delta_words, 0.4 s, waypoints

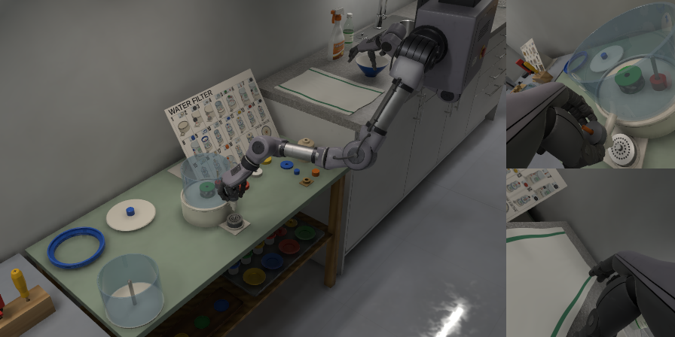R 462 930 2143, -2 95 32, -85 -18 50, 96, tips 15 -12 123, 26 105 124, 5 106 125, -16 106 122, -40 102 103. L -98 1103 1428, 0 100 0, 98 0 19, 32, tips 15 -24 124, 23 -71 125, 5 -71 125, -12 -41 58, -27 -38 53. Base. Camera 1245, -2 57 82, 100 3 0

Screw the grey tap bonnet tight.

R away 1 L left 2 away 1 ccw 49 open 6t500503500i500497500m500497500r500500500l500500500 B500500500
